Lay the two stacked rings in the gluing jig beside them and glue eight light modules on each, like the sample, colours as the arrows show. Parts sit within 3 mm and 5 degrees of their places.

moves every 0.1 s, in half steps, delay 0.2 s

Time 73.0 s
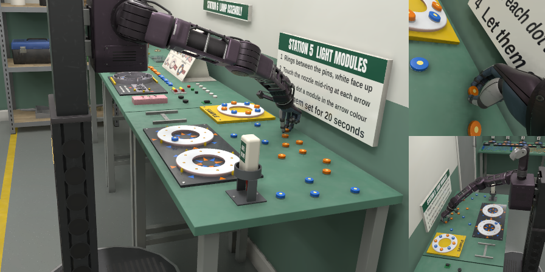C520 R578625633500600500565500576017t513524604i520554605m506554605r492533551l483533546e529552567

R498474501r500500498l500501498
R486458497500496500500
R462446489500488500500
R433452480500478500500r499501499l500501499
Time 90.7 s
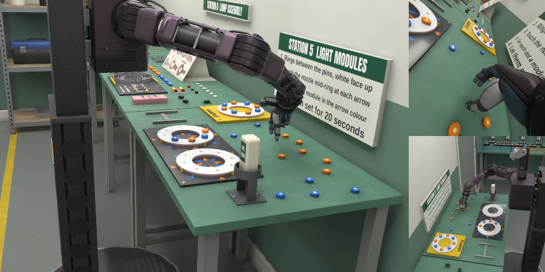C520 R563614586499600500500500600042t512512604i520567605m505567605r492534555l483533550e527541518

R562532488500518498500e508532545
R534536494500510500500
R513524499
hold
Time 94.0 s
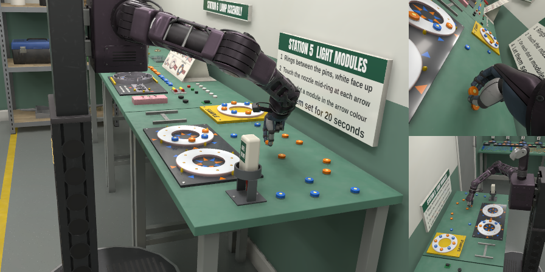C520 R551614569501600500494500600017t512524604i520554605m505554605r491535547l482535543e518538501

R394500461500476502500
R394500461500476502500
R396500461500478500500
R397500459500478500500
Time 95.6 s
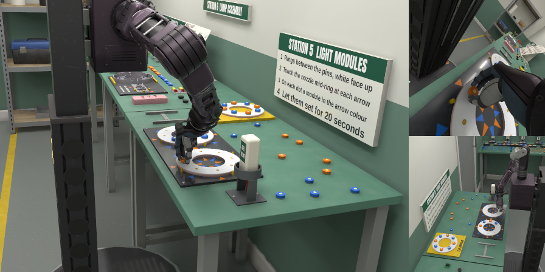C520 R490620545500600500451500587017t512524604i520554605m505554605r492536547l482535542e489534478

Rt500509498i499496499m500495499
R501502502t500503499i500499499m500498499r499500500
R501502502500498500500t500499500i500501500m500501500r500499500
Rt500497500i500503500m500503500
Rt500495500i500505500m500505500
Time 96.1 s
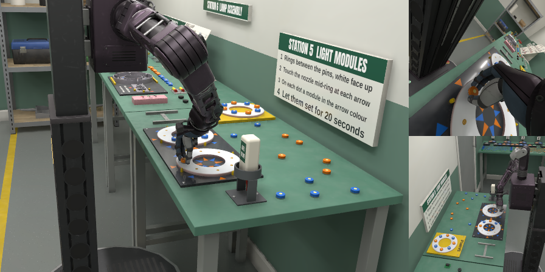C520 R490621545500600500451500587018t512524604i520554605m505554605r492536547l482535542e490534478

Rt500488500i500512500m500512500r500500503l501498502
R500498502t500490500i500510500m500510500r500499503l500498505
R500494502t501493500r500499506l500499504
R501488502l500500502
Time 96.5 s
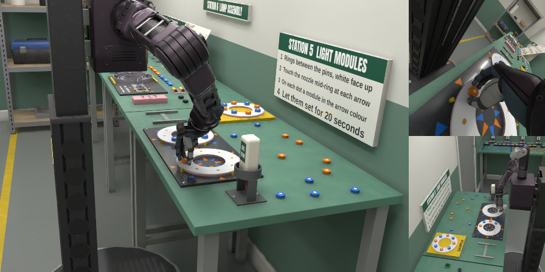C520 R491621545500600500450500587029t512518604i520560605m505560605r492535547l482535543e490534478

R513478505l500501503
R531470509500502500500r500500502
R562474515500504500500t500501500r500500502
R590482521500504500500t500501500l500500501
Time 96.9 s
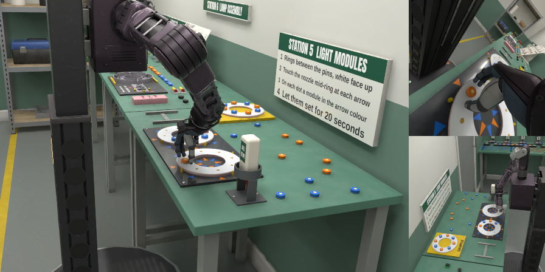C520 R492618545500600500450500587043t513511604i520567605m505567605r492534553l482533547e489533477

R607490525500504500500e559506530
R613496525500506500500r500500501l501499501
R616498521500508498500
R613500516500510498500
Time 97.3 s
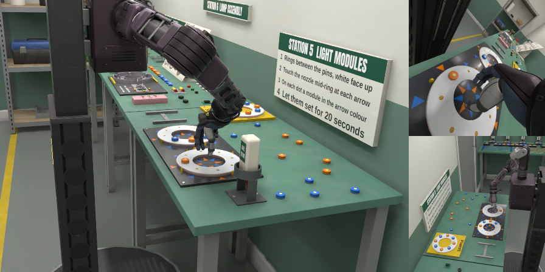C520 R508614548500600500453500588042t513512604i520567605m505567605r492534555l482534549e496534481

R614498504498516500500
R613498490498524500500
R605500471500530498500
R597500455500536498500
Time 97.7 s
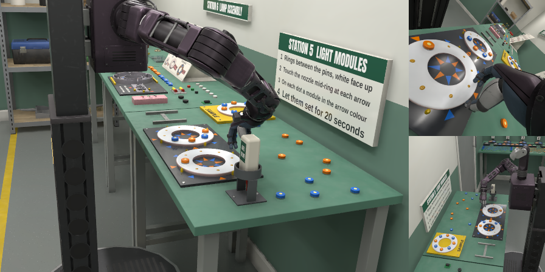C520 R532614551500600500459500591042t513512604i520567605m505567605r492534555l482533550e507536489

R583500444500540498500
R568500438499542498500
R556500435499540498500e492498492
R549498433498540500500e492496492
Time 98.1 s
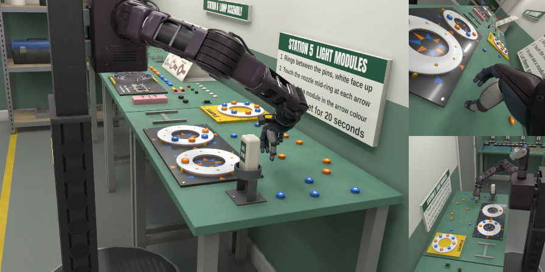C520 R552614543500600501482499598042t513512604i520567605m505567605r492534555l482533550e510537492

R545498432500540500500e493496494
R541500432500540500500
R541500432498540500500
R541504432498540500500
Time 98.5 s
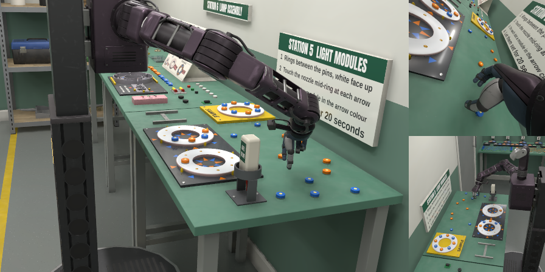C520 R562614529500600500510500599042t513512604i520567605m505567605r492534555l482533550e508537490

R540510433499540498500
R537518439500536498500
R528528453500528498500
R517536473498518500500
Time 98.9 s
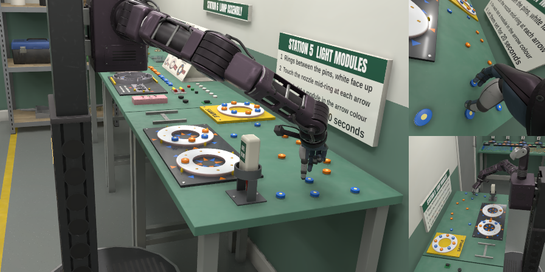C520 R571615515500600500538500593042t513512604i520567605m505567605r492534555l482533550e508538490

R507526487
hold
hold
hold
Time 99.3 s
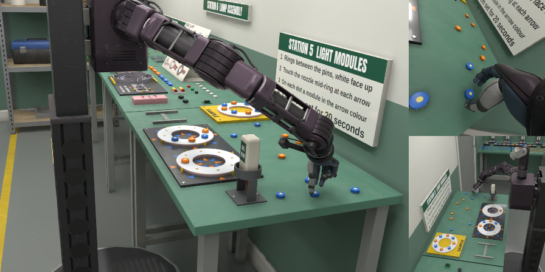C520 R575621508500600500551500586042t513512604i520567605m505567605r492534555l482533550e510543493

hold
hold
R499496504
hold
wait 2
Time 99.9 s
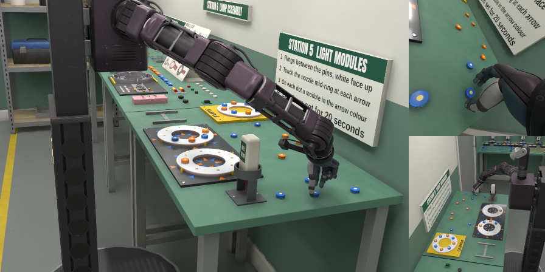C520 R575621508500600500551500586042t513512604i520567605m505567605r492534555l482533550e510543493

R498512501t500512500i500488500m501488500e499518504
R498522501e498530508
R497522503t500511500i499488500m500488500
R500512502t500501500i499499500m500499500
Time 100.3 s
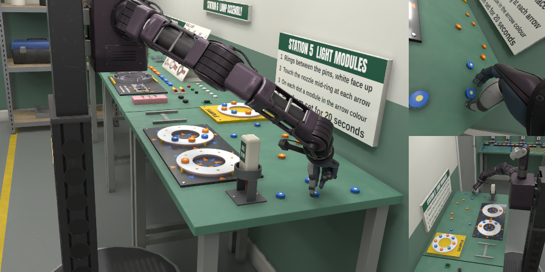C520 R575623508500600500550500586032t513517605i521562605m505562606r492534555l482533550e510544493

Rt500505499i499498500m500497499r500500499l500500499
R498500501t501511497i499496499m500495498r500500497l500500498
Rt501512496i500494498m500494497
Rt501512496i500493498m499493497l501500498
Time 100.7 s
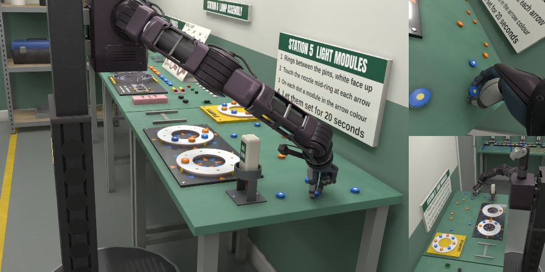C520 R575625508500600500551500586020t513523604i519556605m506556605r492534555l482533550e510547494

Rr500500498l501500498
Rr500500498
Rr500500498l500500498
Rm500494498r500500498l500500498
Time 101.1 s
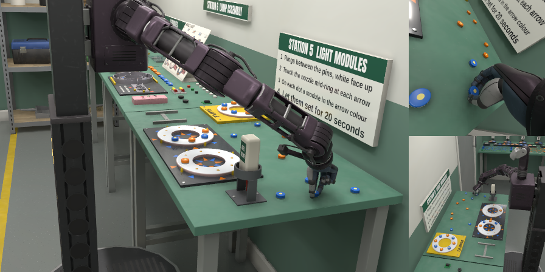C520 R575625508500600500551500586017t513525604i520554605m505555605r492534552l483533547e510547494

hold
R498490501r500500498l500500498
R498474501
R491456512500496500500e483478477
R480446532502486500500r500501499l500501499
R467452554500476500500
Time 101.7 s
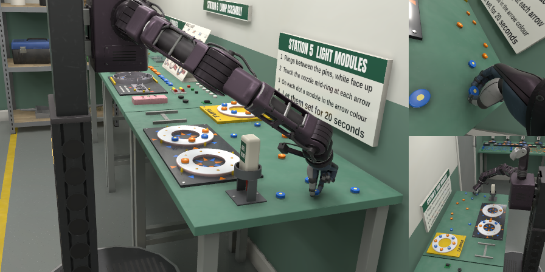C520 R575623508500600500551500586017t513525604i520554605m505555605r492534549l482533544e509546493

R456470572500468500500
R448486582500464500500
R447494584502462500500r499501499l500501499
R443498583500462500500
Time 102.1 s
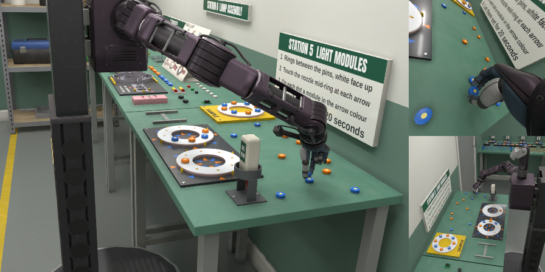C520 R570615517501600500537500593017t513525604i520554605m505555605r492534548l482534543e505540488

R439500584500462502500
R430500580500464502500
R418498569502466500500
R404498549502474500500
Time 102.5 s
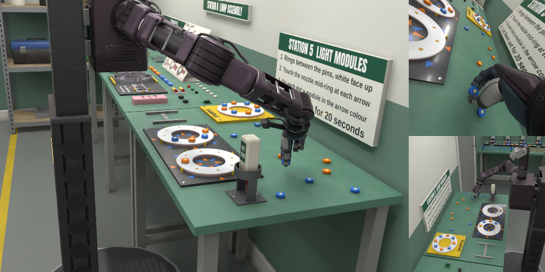C520 R558614534501600500512500599017t513525604i520554605m505555605r491535547l482535543e504540488

R394500532500482500500
R391500509500490500500
R391500491501498502500
R392498477501504502500
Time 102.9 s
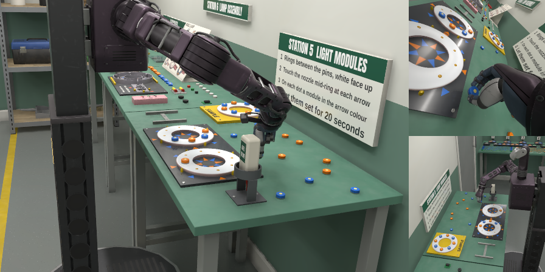C520 R540614545501600500493500600017t513525604i520554605m505555605r491535547l482535543e501538484

R394500469500508500500
R395500467500510500500
R397504465500512502500
R414510472500510502500e447474481
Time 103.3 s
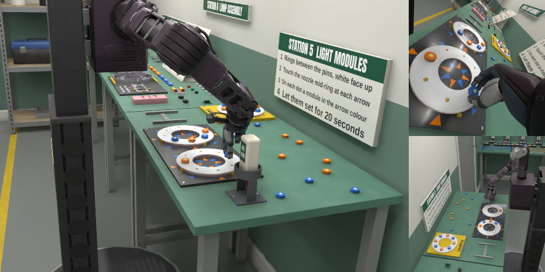C520 R519614541501600500494500600017t513525604i520554605m505555605r491535547l482535543e488531477

R441522482
R467528490500502500500t500511497i498493498r500501500
R486526497
R498518501
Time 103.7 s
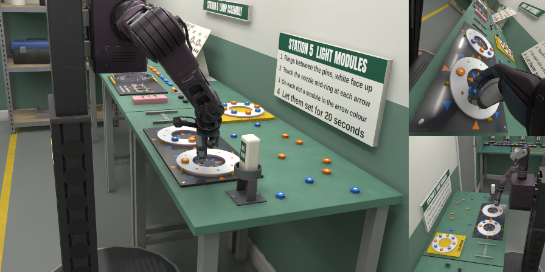C520 R501616535501600500500500600017t513525604i520554605m505555605r491535547l482535543e478526473

hold
hold
R500500502
hold
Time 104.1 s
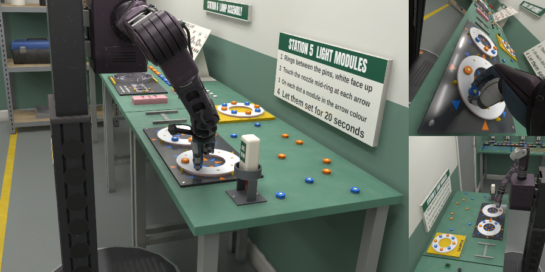C520 R500620534500600500501500600017t513524604i519554605m505554605r491536547l482535542e480527474

hold
hold
hold
R501500504
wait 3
R499502504t500506499i500497499m500497499
R497504503t500501500i500499500m500499500
Rt500498500i500502500m500502500
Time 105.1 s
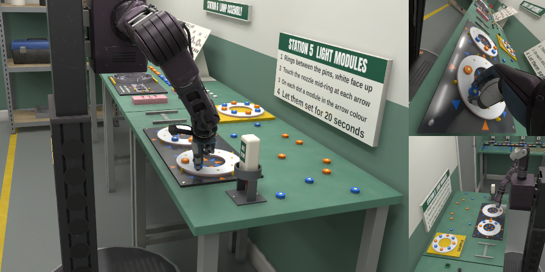C520 R500620534500600500501500600017t513524604i519554605m505554605r491536547l482535542e480527474

R500500502t500496500i500505500m500505500
Rt500489500i500511500m500511500r500500501l500500501
R500498502t500488500i500511500m500511500r500500503l500498504
R500494502t500488500m500507500r500499504l500499503
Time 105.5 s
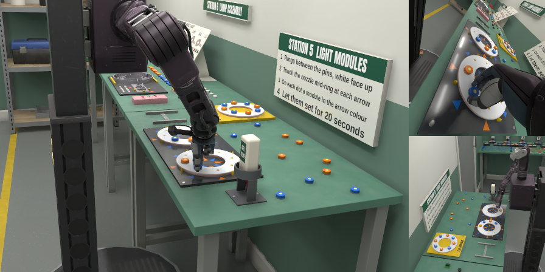C520 R500621534500600500501500600022t513522604i519556605m505556605r491536547l482535542e480527474

R499488504t500495500r500497504l501498505
R499472504t500500501r500498504
R501454502t500502500r500499504l501499503
R504428501t500502500
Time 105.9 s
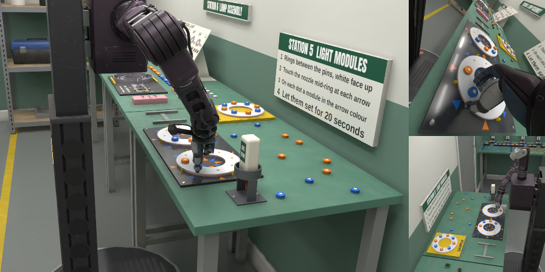C520 R500620534500600500501500600044t513510604i519567605m505566605r491535551l482533546e479527474

R506408499l500500501
R511394496r500500501l500500501
R518390492e437470497
R532394485e447484498
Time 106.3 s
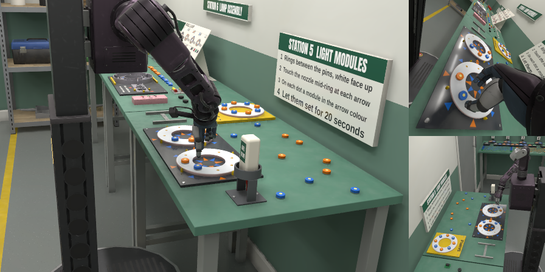C520 R500606534501600500501500600042t513512604i519567605m505566605r492534555l482532549e471519472

R547404476
R567430467
R586454457
R596480451
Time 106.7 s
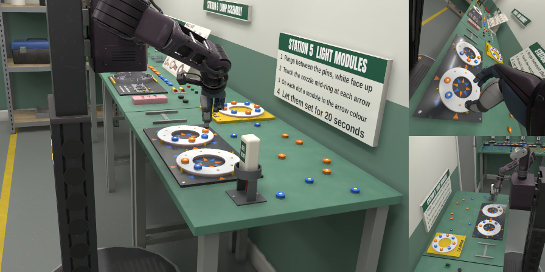C520 R506585530501600500501500600042t513512604i519567605m505566605r492534555l482532550e460515472

R599494447
R601498448
R601502448
R596518449
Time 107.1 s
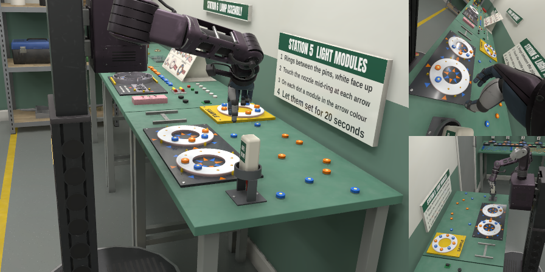C520 R524580520500600500501500600042t513512604i519567605m505566605r492534555l482532550e468519472

R587538453
R570566463
R554590472
R535606482
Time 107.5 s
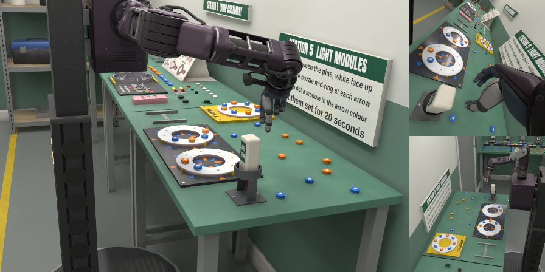C520 R543583510500600501501499600042t513512604i519567605m505566605r492534555l482532550e483525475

R521610489
R512612495
R507604497
R502586499
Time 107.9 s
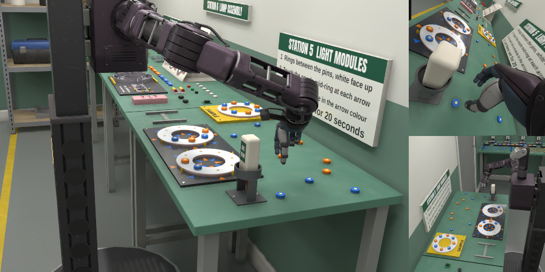C520 R552602505500600501501499600042t513512604i519567605m505566605r492534555l482532550e494533480

R500560500
R500532500
R498510501
hold
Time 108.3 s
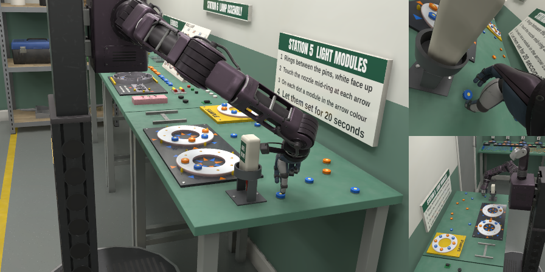C520 R553620505500600500501500600042t513512604i519567605m505566605r492534555l482532550e500541485

hold
R500498502
hold
R500500502t500506500i501495500m500495500
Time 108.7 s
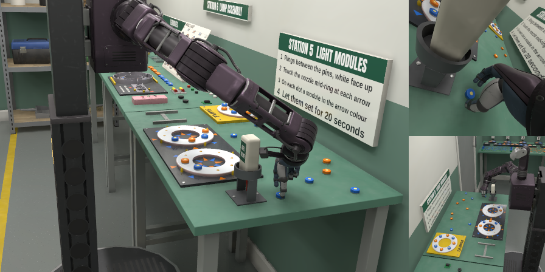C520 R553622504500600500501500600042t513512604i519567605m505566605r492534555l482532550e500542485

R500510502t500512500i501489500m500489500
R500520502t500512500i500489500m500489500
R500520502t500511500i500489500m500490500
R500512502t500503500i499499500m500499500
Rt501507498i499498499m500497499r500500498l500501499
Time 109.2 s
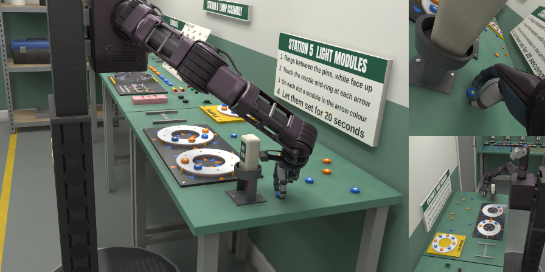C520 R553624504500600500501500600022t513522604i520557605m505556605r492534555l482532550e501544486

Rt501512496i499496499m500496498l501500498
Rm500495498r500500497
Ri500493499m500493498l501500498
Rr500500498l501500498
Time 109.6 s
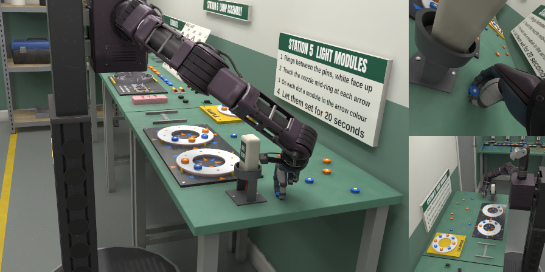C520 R553625505500600500501500600018t513525604i520556605m505555605r492534554l482533549e501545486

Rt500511497r500500498
Rr500500498l500500498
hold
Rr500500498l500500498
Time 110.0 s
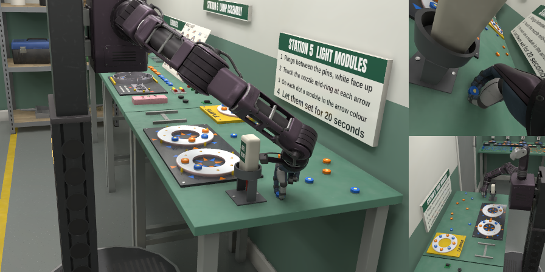C520 R553625505500600500501500600017t513525604i520555605m505555605r492534551l483533546e501545486

R498490501
R498472501
R495450513500496500500r500501498l500501499
R485434536500490500500
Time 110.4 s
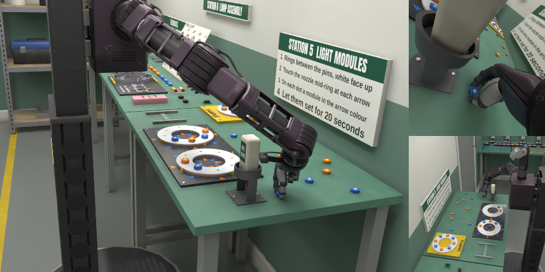C520 R553624505500600500501500600017t513525604i520554605m505555605r492533549l482533545e501544486

R475430562500482500500
R466438582500476500500
R457452595500470502500
R448464597501466502500
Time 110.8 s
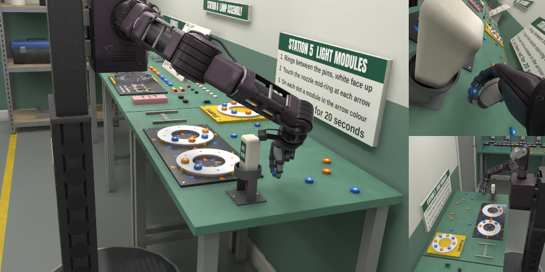C520 R550612513501600500492500600017t513525604i520554605m505555605r492534548l482534544e497538482

R437476592502464500500
R427488581502462500500
R417500573500460500500e506496501
R413508564500460502500
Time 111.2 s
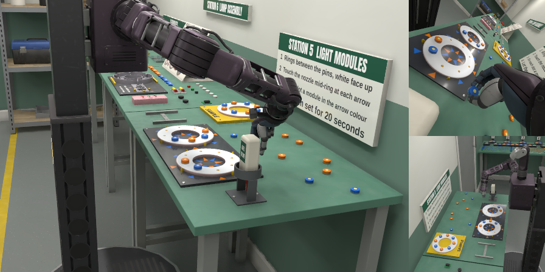C520 R539605532500600500469500595017t513525604i520554605m505555605r492534548l482534544e496535481

R410512559502460500500
R408518552501460502500
R407520548500462500500
R407522548500462500500
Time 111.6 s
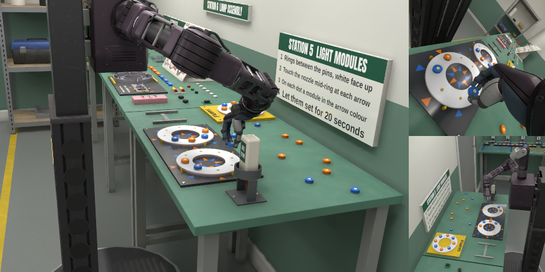C520 R521607544500600500443500582017t513525604i520554605m505555605r492534548l482534544e497535482

R405524547500460502500
R407526546500460502500t502511497r500501499l500501499
R419530540500466500500
R440534529502476500500
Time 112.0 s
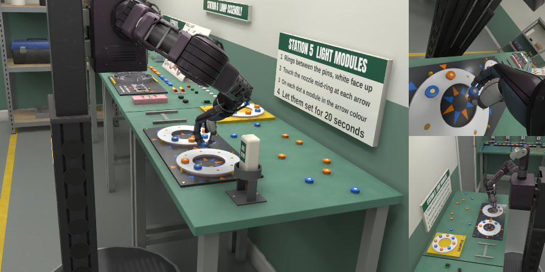C520 R502612553500600500423500564017t513525604i520554605m505555605r492534548l482534544e500540485

R465536518502486500500
R486530507500494500500
R495520503
hold
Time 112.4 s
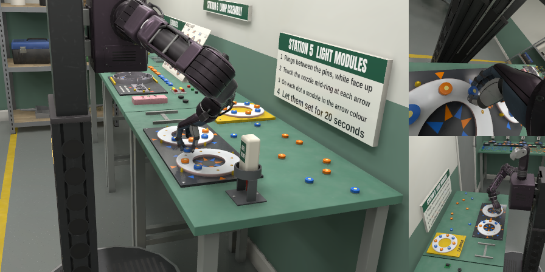C520 R492619559500600500414500551017t513524604i520555605m505554605r492535547l482535543e505547490

R500502502
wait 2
R500500500t500509498i499496499m500496499r500501500
R502502500500498500500t500503499i500498499m500499499
Rt500499500i500501500m500501500r500499500
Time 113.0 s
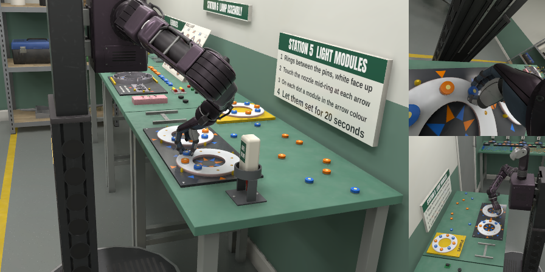C520 R491620559500600500414500551017t513524604i520555605m505554605r492535547l482535543e505548491

R500500502t500497500i500503500m500503500r500499500
Rt500495500i500505500m500505500
R500498500t500488500i500512500m500512500r500499503l500500502
R500494500t500490500i500510500m500510500l500499502
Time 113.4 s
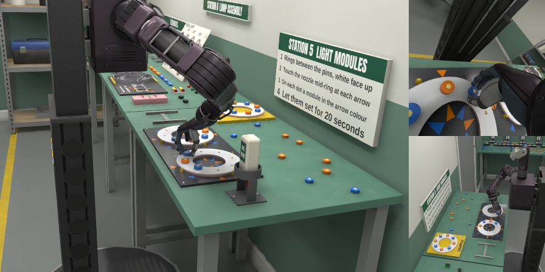C520 R492621558500600500413500550022t513522604i520557605m505556605r492535547l482535543e505549491

R501488502i499506500m500506500r500499506l500498505
R511478505500504500500l500499503
R529470507500506500500
R559474512500512500500r499500503l501500503
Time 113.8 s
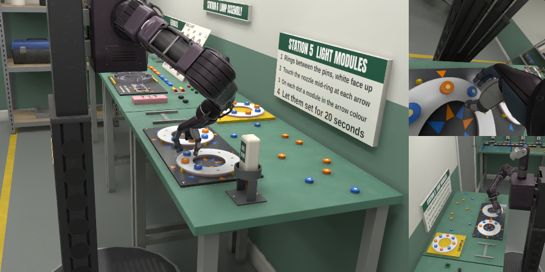C520 R492619558500600500414500550042t513512604i520567605m505567605r492534551l482533546e505548490

R589482517500518500500
R606490519500522502500e526494521
R612496520500524500500r500500501l500500501e530498528
R614498521500524500500e531502532
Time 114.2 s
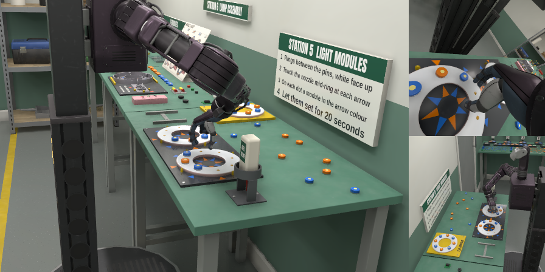C520 R505614561500600500419500559042t513511604i520567605m505566605r491533555l482533549e507546491

R612500520500524500500
R612500520499524498500
R612500520499524498500
R610500520500524498500
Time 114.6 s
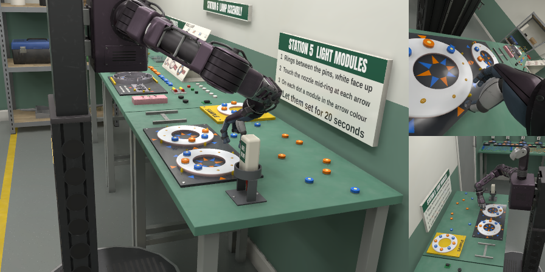C520 R529614564499600500430499571042t513511604i520567605m505566605r492533556l482533550e513546498

R612502520500524498500
R606512521499522498500
R596522519499520498500e534514572
R569532512499516498500
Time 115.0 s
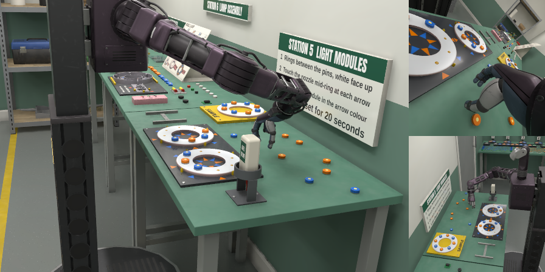C520 R552615568499600501443499582042t513511604i520567605m505566605r492533556l482533550e520550508

R539536507
R514526503499504498500
hold
hold
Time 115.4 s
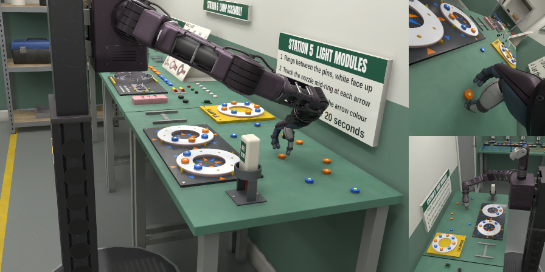C520 R564621570499600500450499587042t513511604i520567605m505566605r492533556l482533550e525553521

hold
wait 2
R496500499
hold
hold
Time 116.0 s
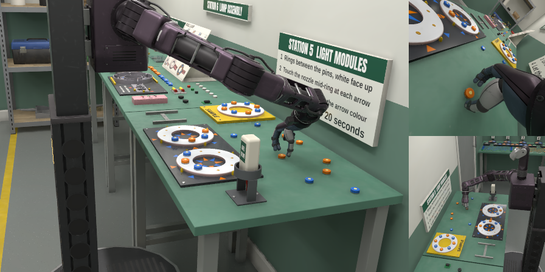C520 R565621570500600500451500587042t513511604i520567605m505566605r492533556l482533550e525554521

hold
R498510501t499512500i500488500m500488500
R498520501
R498520501t500512500i500488500m500488500
R498512501t500506500m500495500
